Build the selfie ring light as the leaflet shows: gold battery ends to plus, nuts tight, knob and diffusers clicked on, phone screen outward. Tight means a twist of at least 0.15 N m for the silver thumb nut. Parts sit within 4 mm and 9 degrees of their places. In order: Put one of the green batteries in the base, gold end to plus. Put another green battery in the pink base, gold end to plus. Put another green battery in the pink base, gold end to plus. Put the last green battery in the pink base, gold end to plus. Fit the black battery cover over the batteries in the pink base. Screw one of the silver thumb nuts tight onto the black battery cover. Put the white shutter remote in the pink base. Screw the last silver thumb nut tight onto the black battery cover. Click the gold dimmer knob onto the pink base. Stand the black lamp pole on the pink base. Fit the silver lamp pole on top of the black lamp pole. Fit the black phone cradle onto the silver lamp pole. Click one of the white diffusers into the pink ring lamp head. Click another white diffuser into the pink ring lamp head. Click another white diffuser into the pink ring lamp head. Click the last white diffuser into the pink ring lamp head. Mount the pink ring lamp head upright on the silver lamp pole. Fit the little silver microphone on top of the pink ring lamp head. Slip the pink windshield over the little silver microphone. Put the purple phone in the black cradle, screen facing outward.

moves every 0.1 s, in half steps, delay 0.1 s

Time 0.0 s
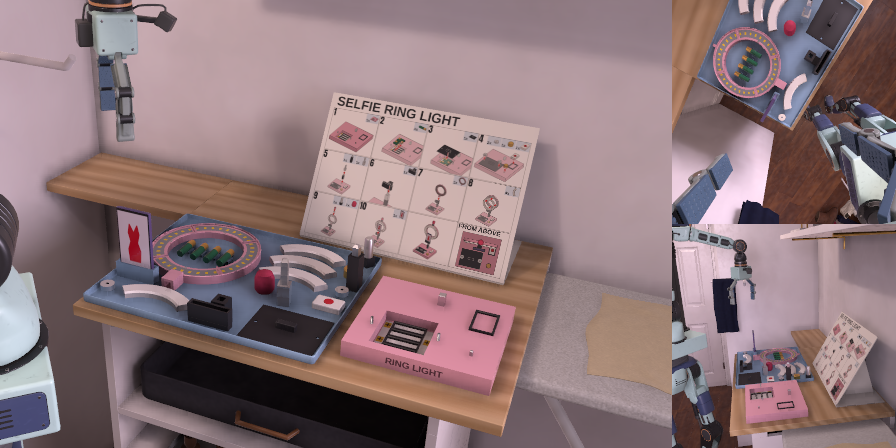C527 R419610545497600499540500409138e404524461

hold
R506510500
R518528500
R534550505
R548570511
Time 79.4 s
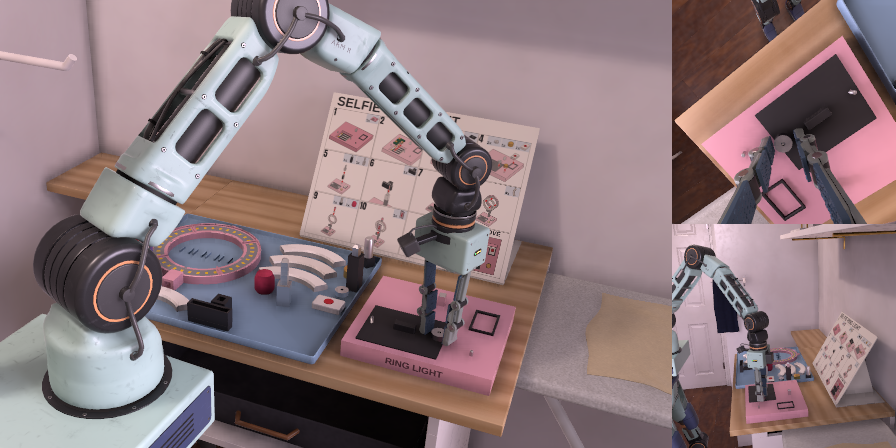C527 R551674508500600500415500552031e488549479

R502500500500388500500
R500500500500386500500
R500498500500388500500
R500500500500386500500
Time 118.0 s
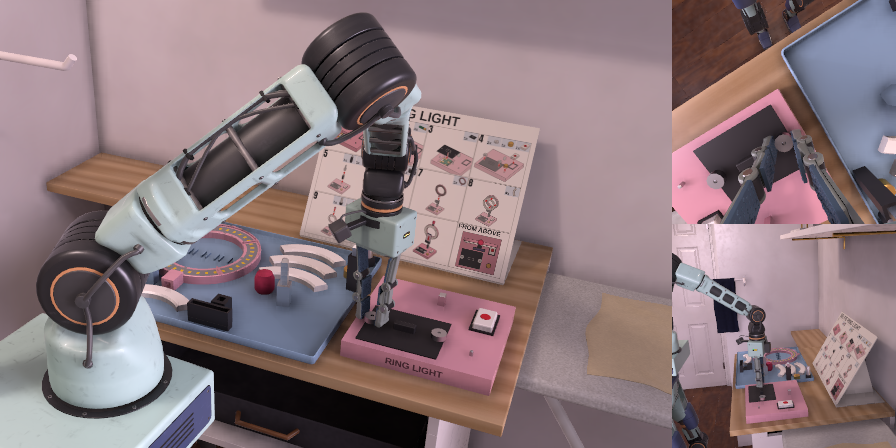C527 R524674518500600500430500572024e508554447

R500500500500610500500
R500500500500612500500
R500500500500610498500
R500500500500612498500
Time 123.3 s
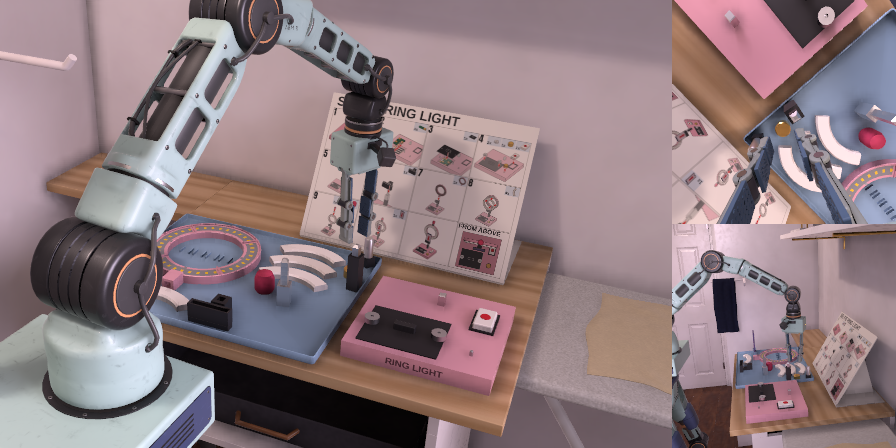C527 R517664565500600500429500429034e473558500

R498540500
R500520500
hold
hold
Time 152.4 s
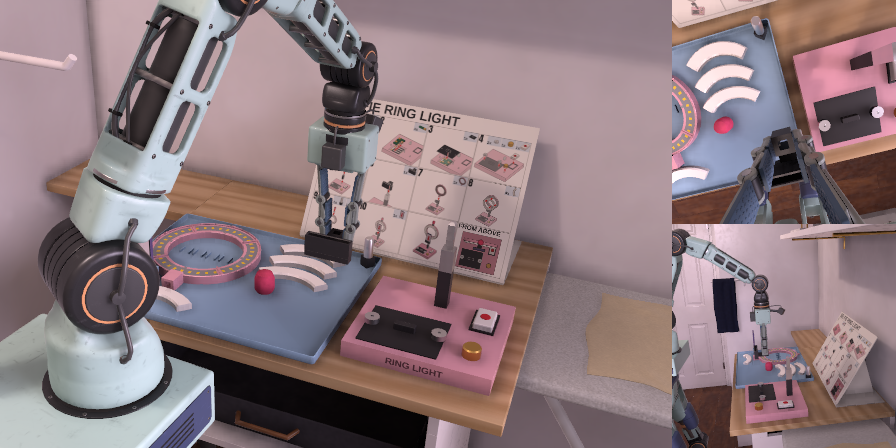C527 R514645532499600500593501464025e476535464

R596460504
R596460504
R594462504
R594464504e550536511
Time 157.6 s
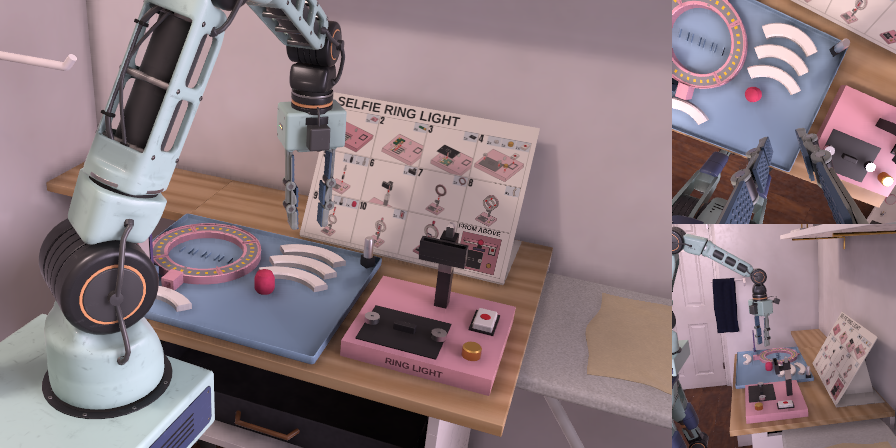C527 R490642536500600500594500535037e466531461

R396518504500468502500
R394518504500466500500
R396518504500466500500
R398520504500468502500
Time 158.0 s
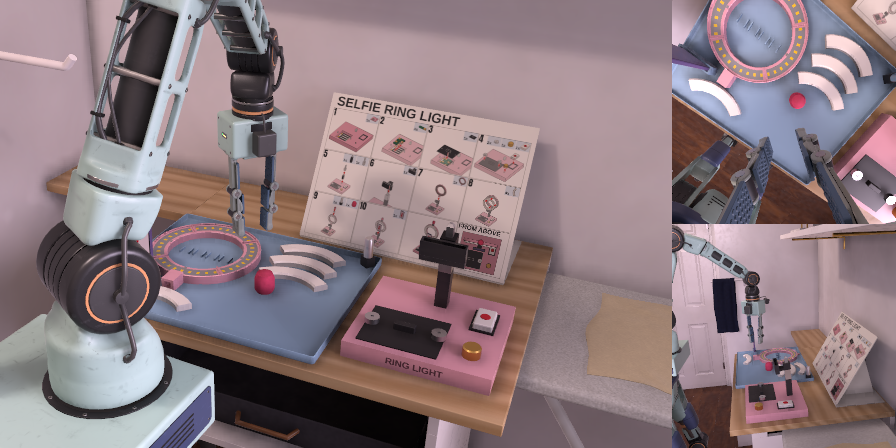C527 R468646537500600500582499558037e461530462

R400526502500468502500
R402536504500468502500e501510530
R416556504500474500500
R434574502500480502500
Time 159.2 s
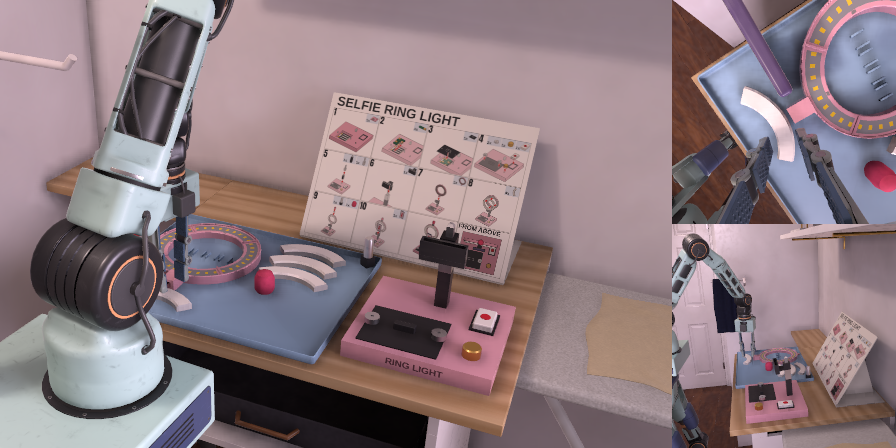C527 R439674538500600500560500580037e462539483

R500516500
R500532500
R500534500
R502526500
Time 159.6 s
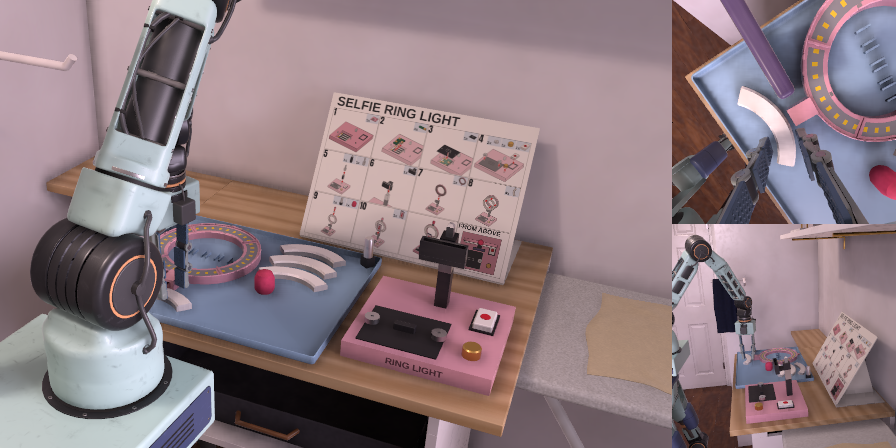C527 R439679538500600500560500580037e462541487

R500514500
R500504500
hold
R500500500500500500463
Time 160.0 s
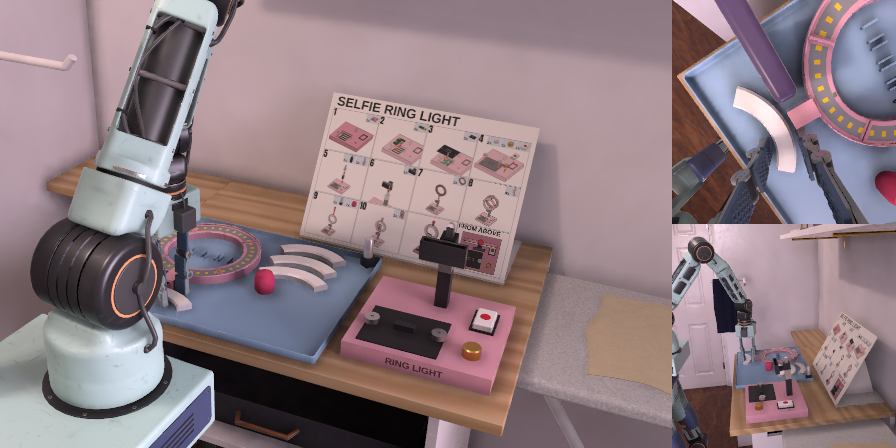C527 R439681538500600500560500580037e462542488

R500500500
hold
hold
hold
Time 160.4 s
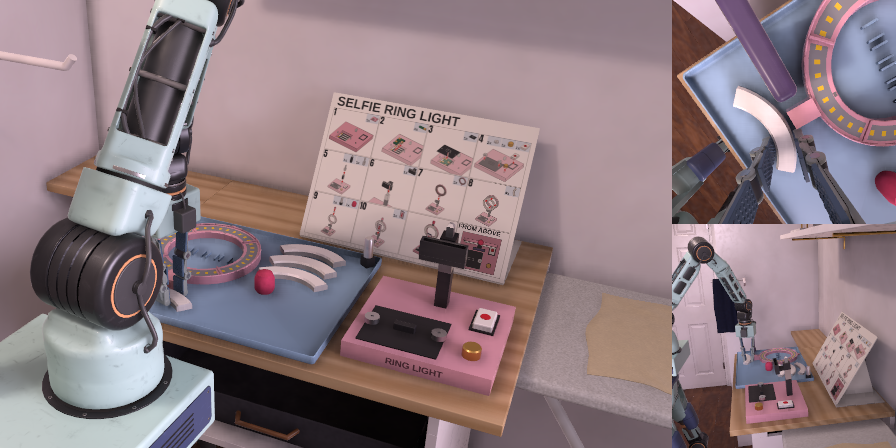C527 R439681538500600500560500580027e462542488

hold
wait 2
R500488500
R500474500
R500460500
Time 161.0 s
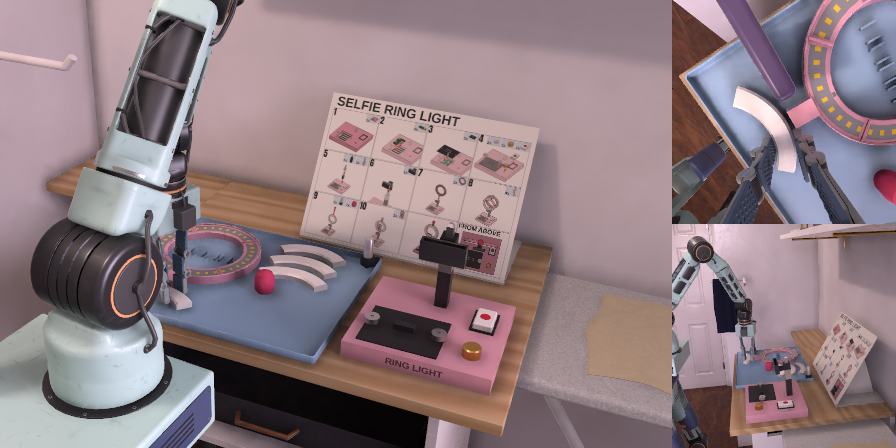C527 R439678538500600500560500580027e462541486

R500448500
R500426500
R500408500
R500396502
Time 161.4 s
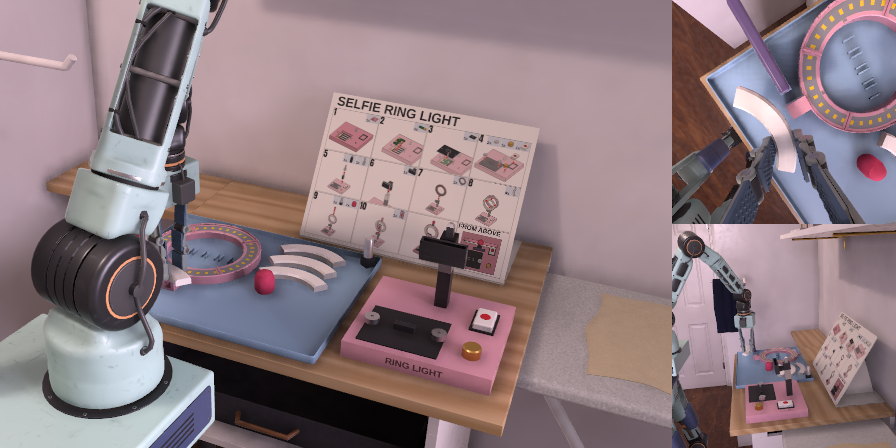C527 R439663538500600501560499580027e460534475

R502396508
R509402526
R519414548e510500496
R528442573
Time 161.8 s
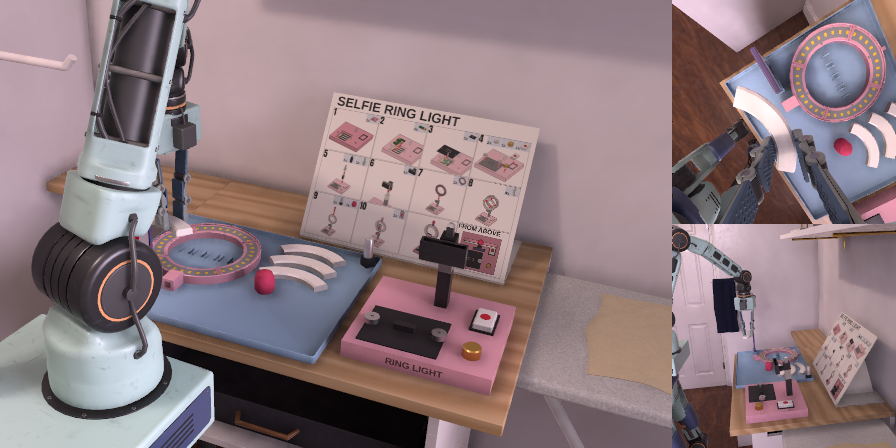C527 R440641543500600501560500580027e458530467

R536468593
R538488603
R540498605
R540502603
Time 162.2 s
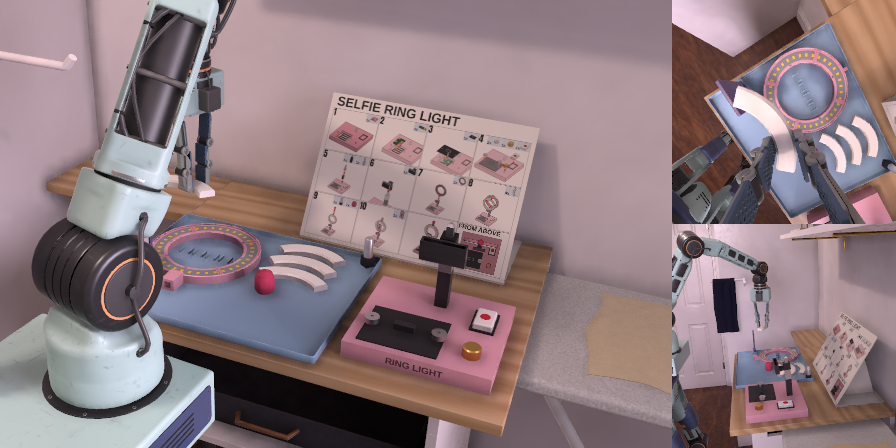C527 R448637564499600499560501580027e466539482

R540502603
R538510603
R538520599
R532546587
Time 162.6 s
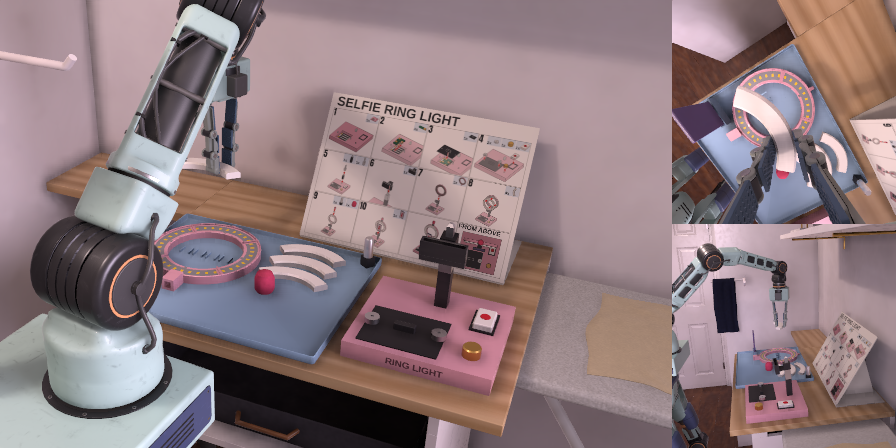C527 R457639585499600499560501580027e468554500

R524574569502502500500
R515596540
R506602518
R502600504e516534514
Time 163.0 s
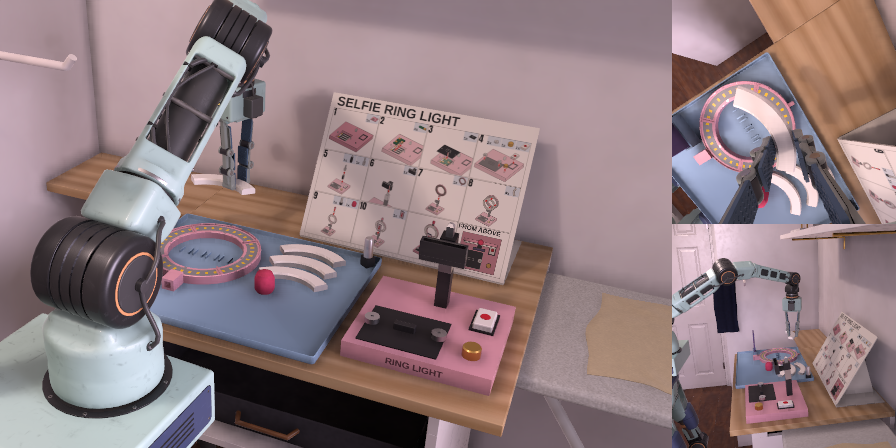C527 R460657595499600499560501580027e469568510

R500588500
R502568500
R500544500
R498522500
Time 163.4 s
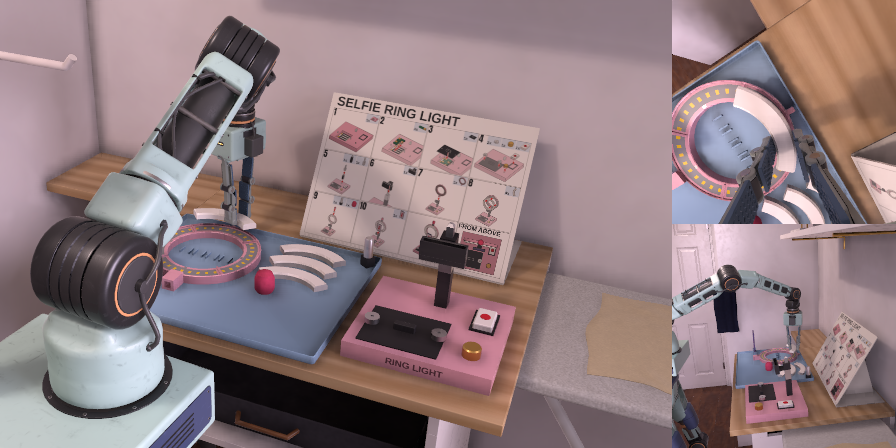C527 R460672595499600500560501580027e471574513

hold
hold
hold
R502512498
R500524498
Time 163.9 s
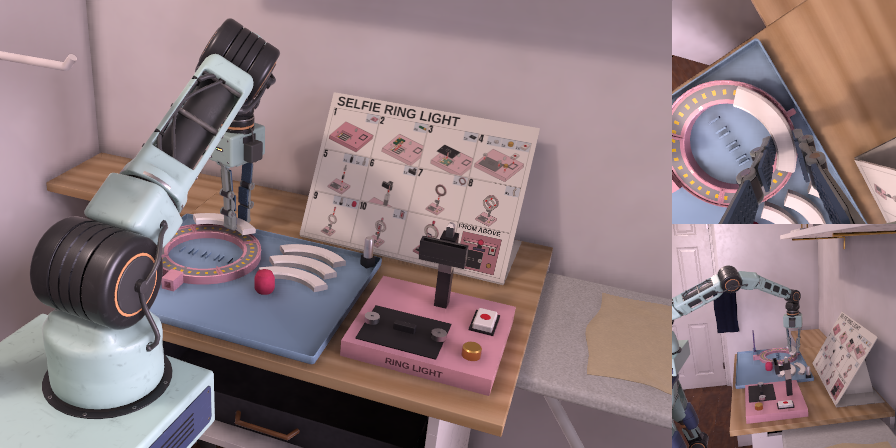C527 R460674595499600500560501580027e471574513

R500526500502500500500
R500518500
R500514500
R500518500
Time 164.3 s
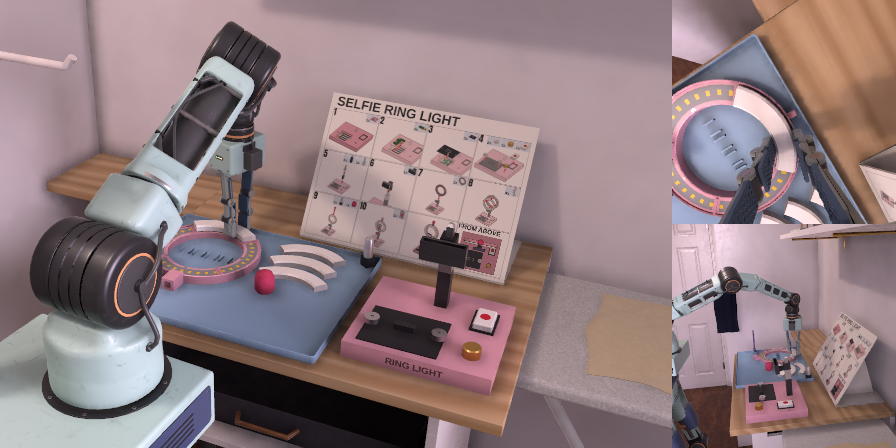C527 R460677595499600501560500580027e471575513

R500524500
R500528500
hold
hold
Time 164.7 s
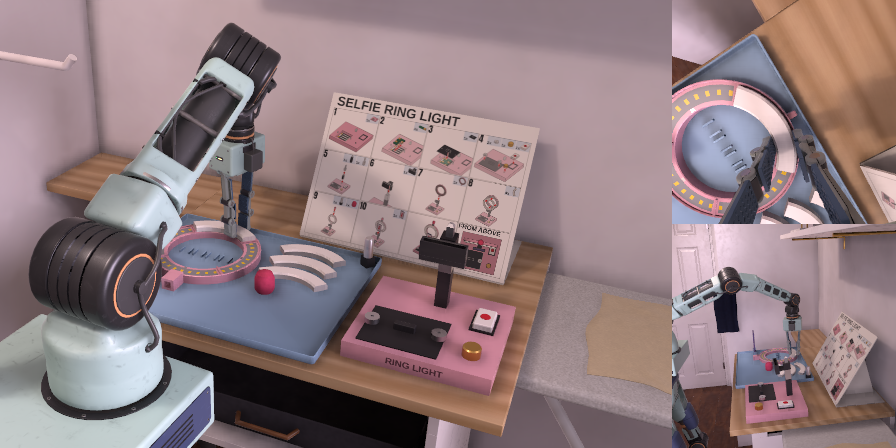C527 R460678595499600501560499580027e471576513

R500518500
R500510500
R500502500500500500500
R500496498
R500494500
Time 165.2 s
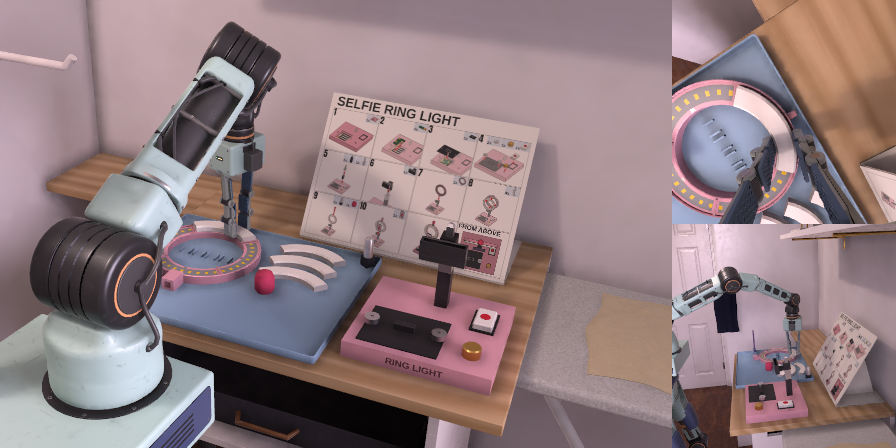C527 R460678595499600501560499580027e471575513

R500494500
hold
hold
R500502500
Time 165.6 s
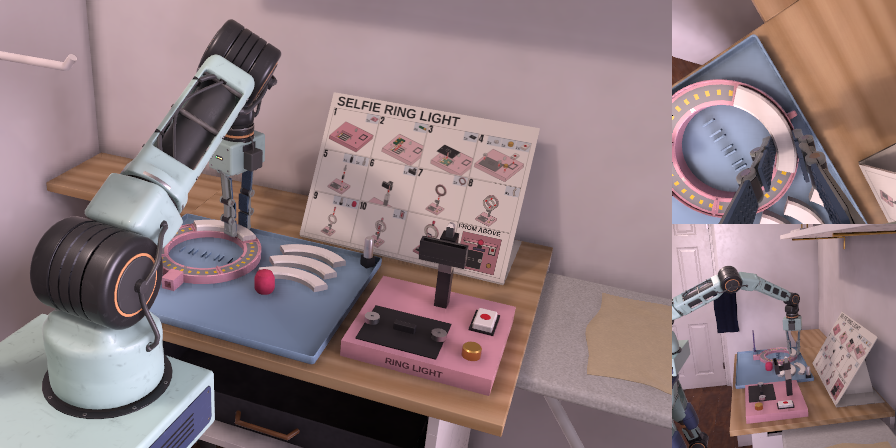C527 R460677595499600502560499580027e471574513

R500504500500500502510
hold
R500502500500500500500
hold
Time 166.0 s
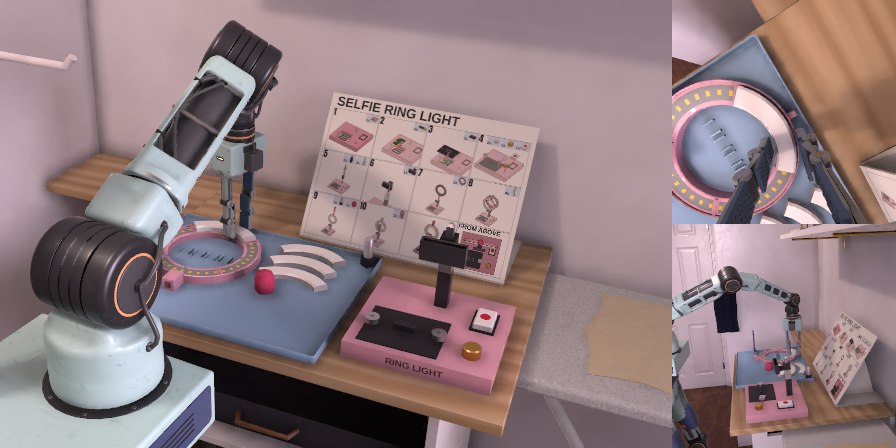C527 R460677595499600502560499580037e471574513

hold
hold
R500480498
R504462494500498500497
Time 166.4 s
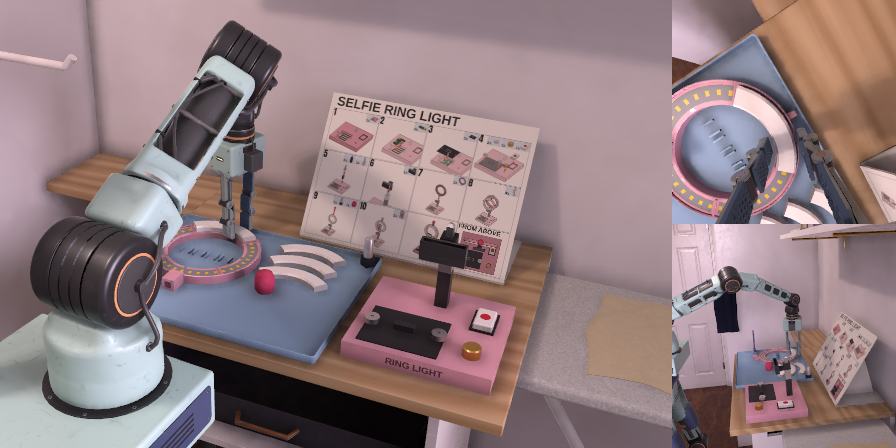C527 R460676595499600502560499580037e471574512

R527464471500492500500
R551480445498488500500
R568492428498484500500
R570498422498482500500e553462441
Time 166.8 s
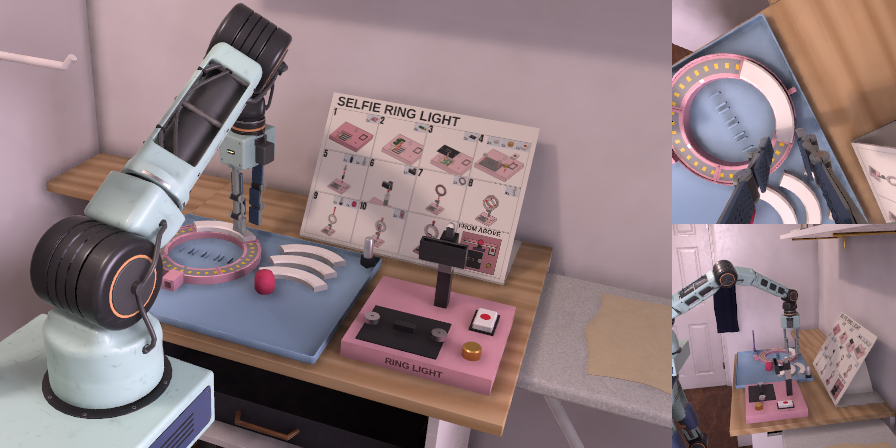C527 R470671585499600501553499585034e478565504

R572502420498480500500
R574502422498480500500
R568502428498482500500
R557502437498486500500
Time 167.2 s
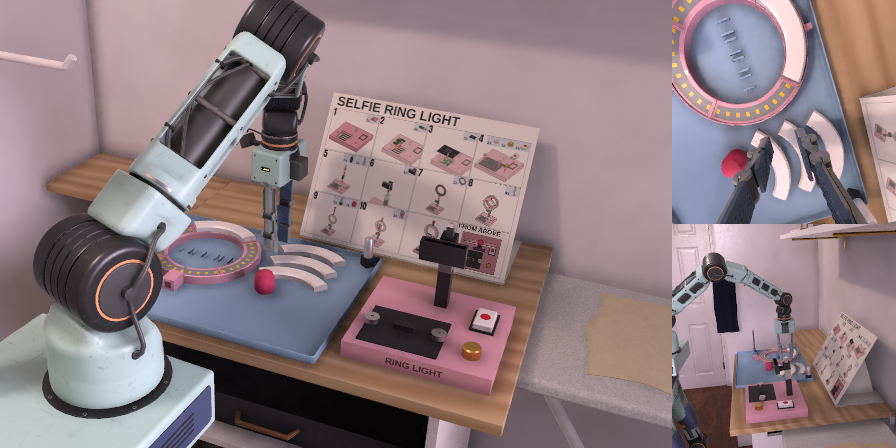C527 R485671568500600501541499591034e487558491

R539510457498490500500
R523516477
R510514490498498500500
R502506498
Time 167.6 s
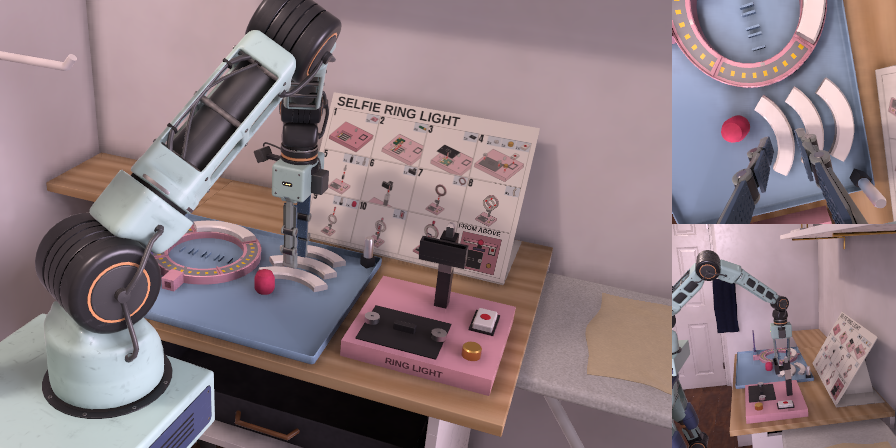C527 R491674561499600500536500593034e491557486

hold
hold
R500516500
R500532500500500498500
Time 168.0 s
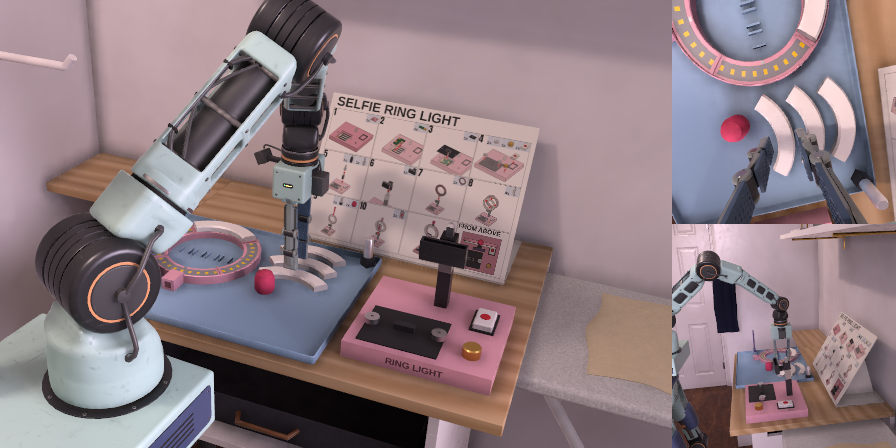C527 R491675561499600500536500593034e491558487

R500536500
R500526500
R500514500
R500504500
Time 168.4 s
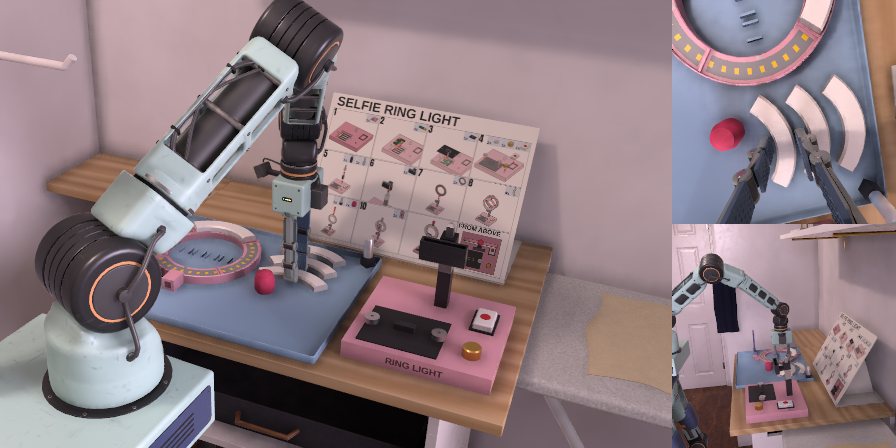C527 R491681562500600500536500593034e491560489

hold
R500500500500500500466
R500500500
hold
hold
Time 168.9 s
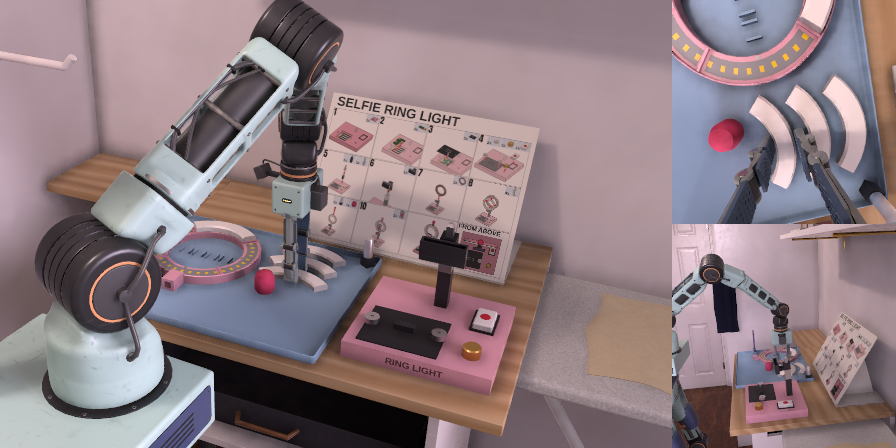C527 R491681562500600500536500593028e491560489

hold
hold
hold
hold
R500488500
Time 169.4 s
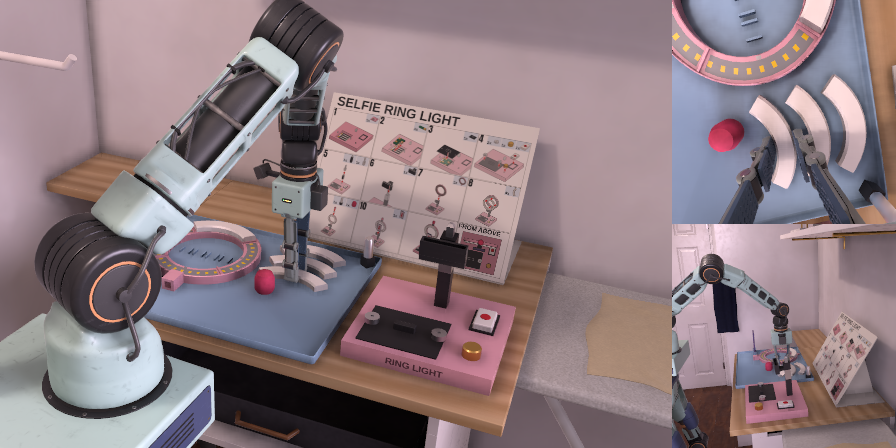C527 R491681562500600500536500593027e491560489

R500476500
R500464500
R500458500500502500500
R494444502500514500500
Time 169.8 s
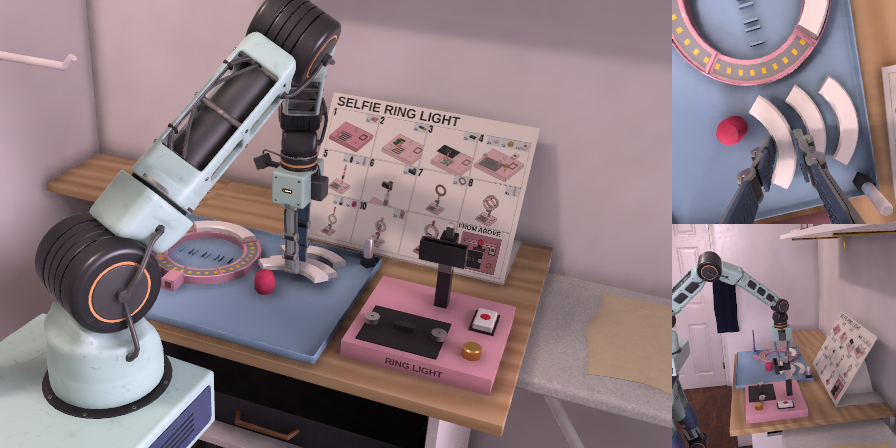C527 R491674561500600500536500593027e490557487

R486438506500528500500
R472460509498548500500e474482501
R464496513498566502500
R462512517500576502500
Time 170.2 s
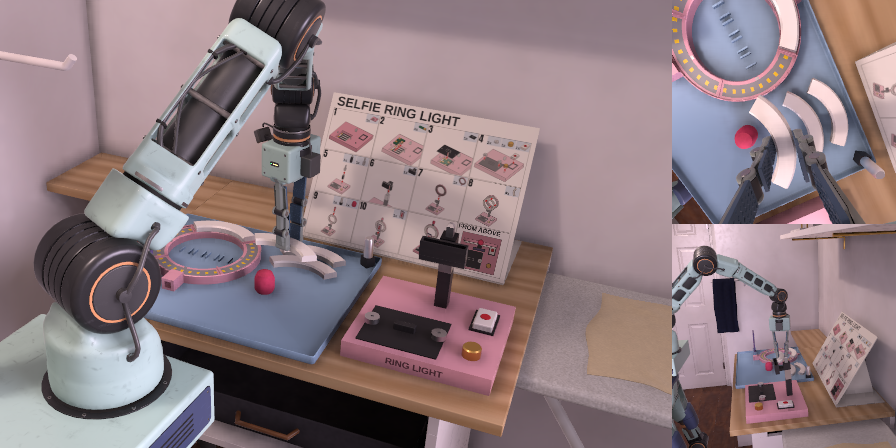C527 R486666563500600500565500576027e484552487

R460510517500580500500
R460508513500578498500
R460510515500578500500
R462512513500576500500
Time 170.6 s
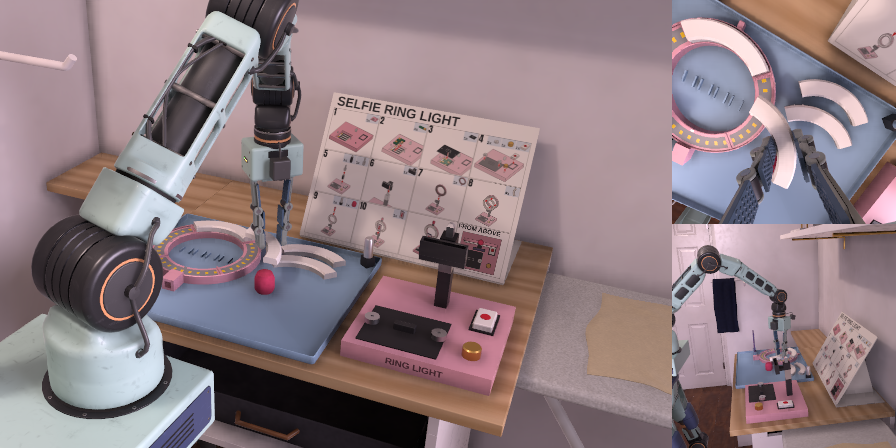C527 R477668567500600499596500526027e476551492

R462510515500578500500
R464508513502570500500
R468508511500560500500
R480516508500542500500
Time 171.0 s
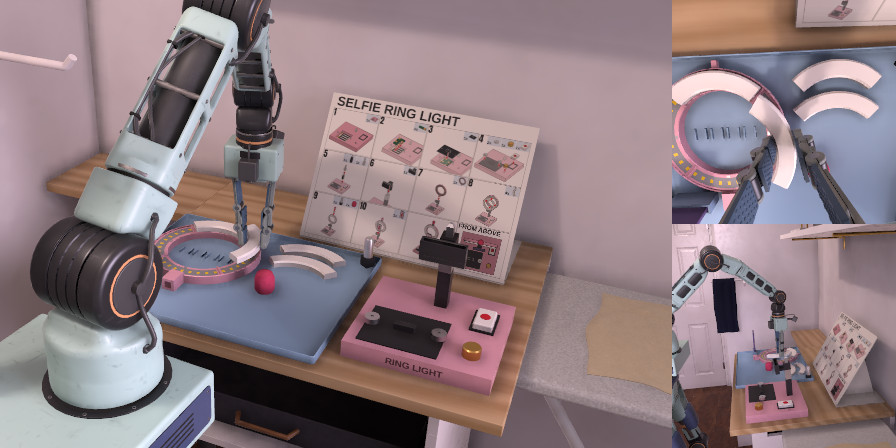C527 R469670570500600500597500474027e468551496

R490520504500522500500
R496514502500510500500
R498504500
hold
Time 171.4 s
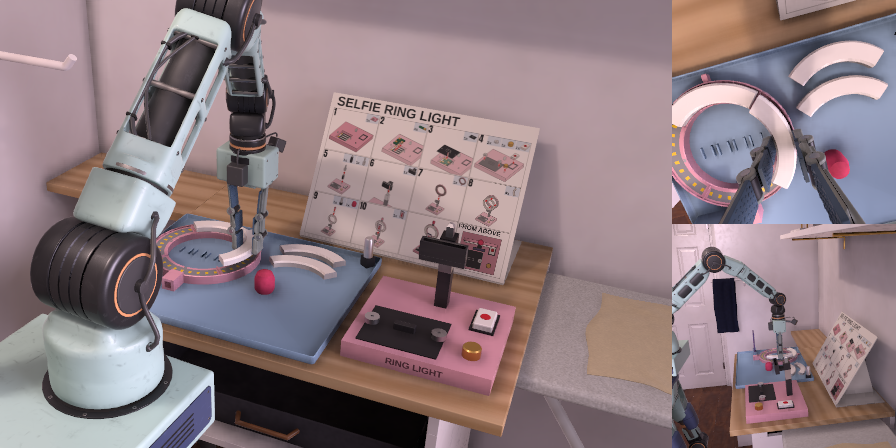C527 R468673570500600499593500464027e467552498

hold
R500514500
R500528500
R500528500
R500518500
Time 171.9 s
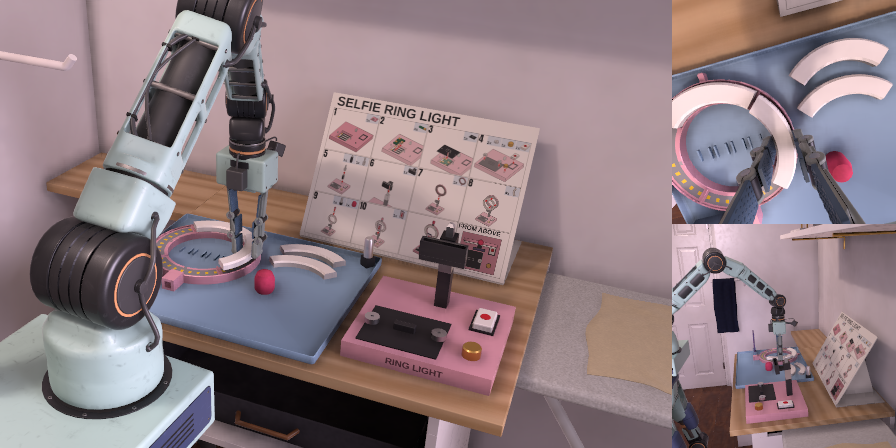C527 R468677570500600499593500464027e467554500

R500518500
R500522500
R500524498
hold
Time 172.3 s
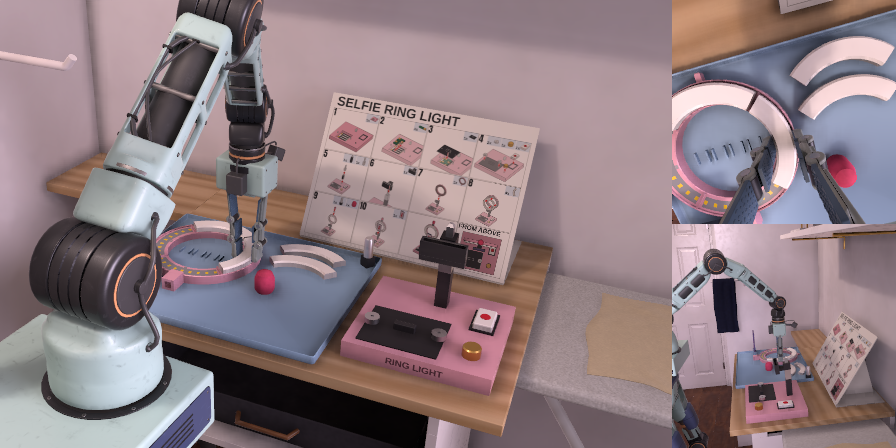C527 R468677570500600500593500464027e467555500

hold
R500514500
R500508500
R500500500
R500494500
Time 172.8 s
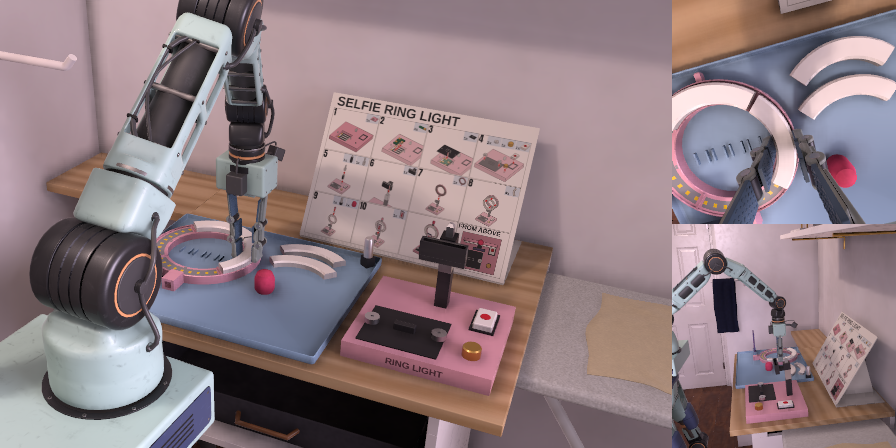C527 R468677570500600500593500464027e467554500

hold
hold
hold
R500500500
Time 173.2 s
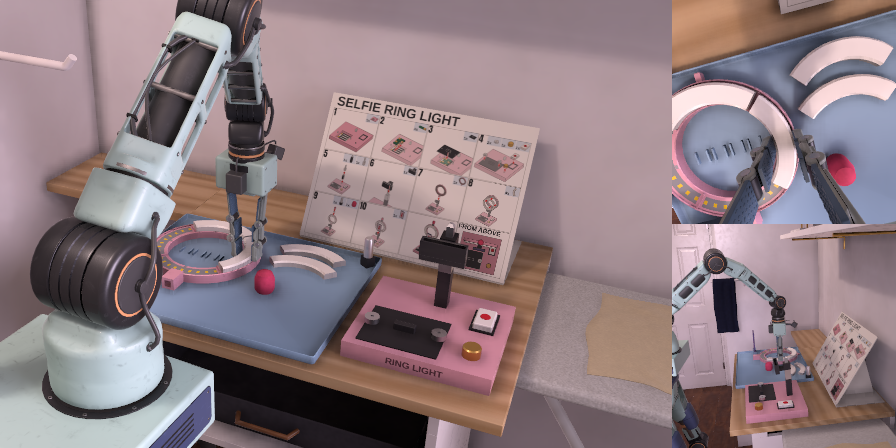C527 R468677570500600499593499464027e467554500

R500504500502500500510
hold
hold
hold
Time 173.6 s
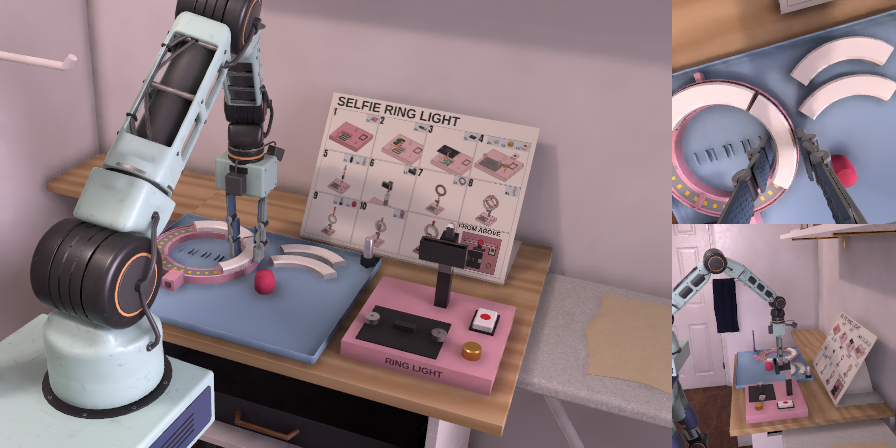C527 R468677570500600500593500464037e466554500

hold
hold
R500480500
R502462500500506500497e504486484
R518466502500532500500
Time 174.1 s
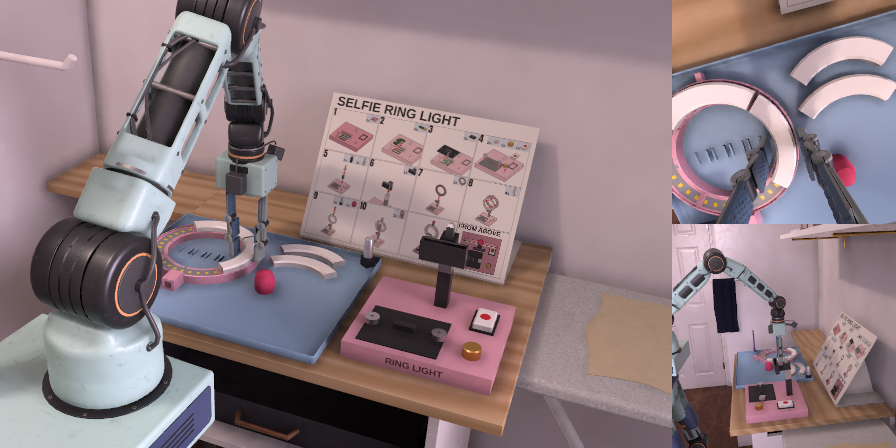C527 R468674570500600500593500464037e467552498

R538482503500560502500
R548494505500576502500
R550500505500582500500
R550502505500584500500
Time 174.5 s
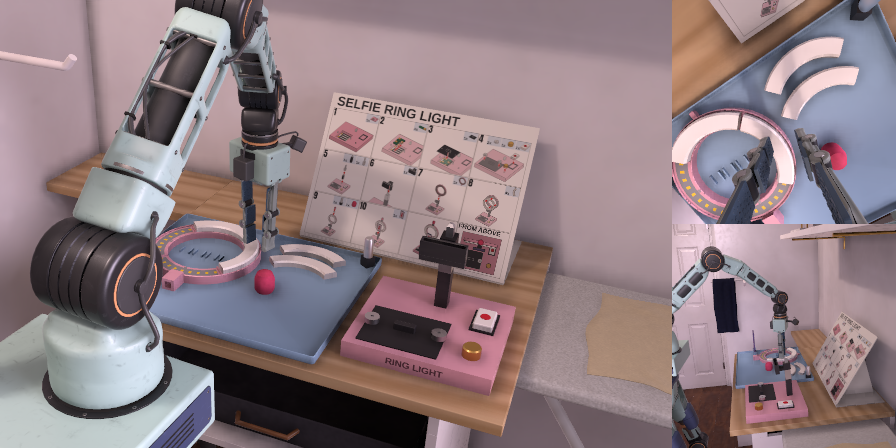C527 R476671571500600500568500426034e467552498

R552502505500584500500
R552502505500584500500
R550502505500582498500
R548500505500578498500
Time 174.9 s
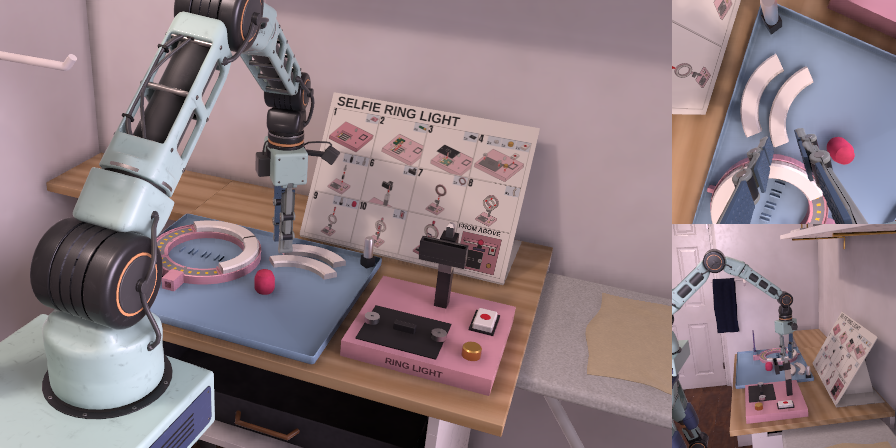C527 R487671572499600500510500401034e466555501

R542502503500568500500
R530512503500548500500
R516518502500528498500
R506514500
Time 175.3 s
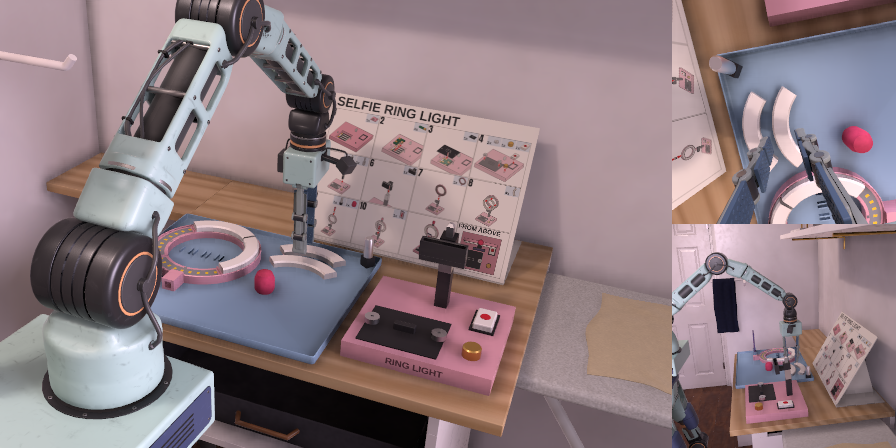C527 R495673573499600500467500406034e466558503

hold
R502500500500500500500
hold
hold
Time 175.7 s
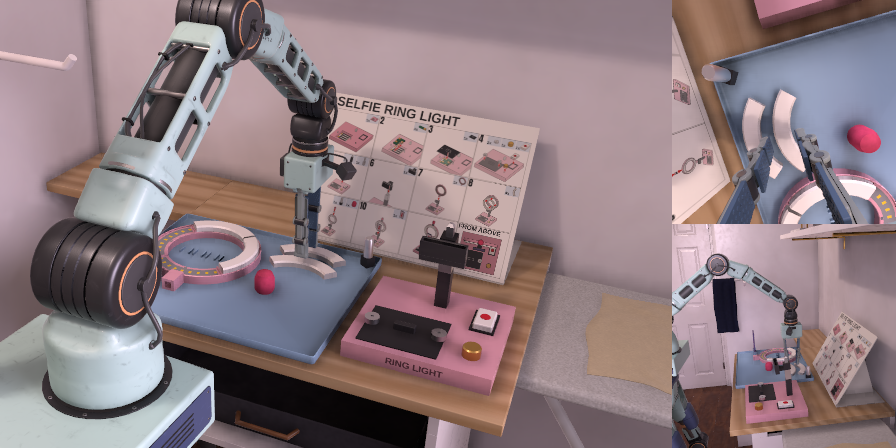C527 R495674573500600500464500407034e467558504

R500518500
R500534500
R500534500
R498524498
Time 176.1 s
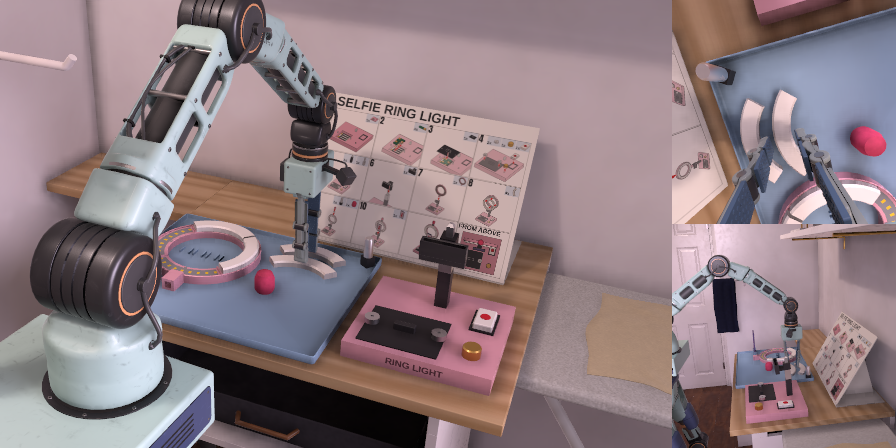C527 R495678573500600500464500407034e467560505

R500512500
R500504500
hold
R500500500500500500466
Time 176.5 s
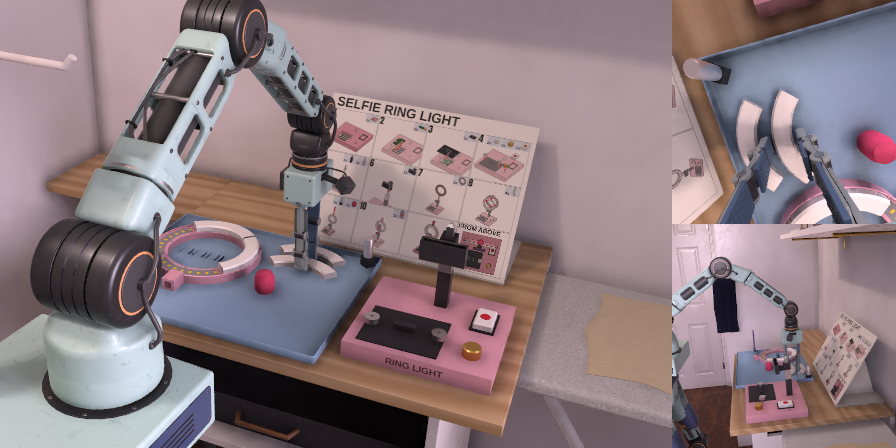C527 R495681573500600500464500407034e467561506

R500500500
hold
hold
hold
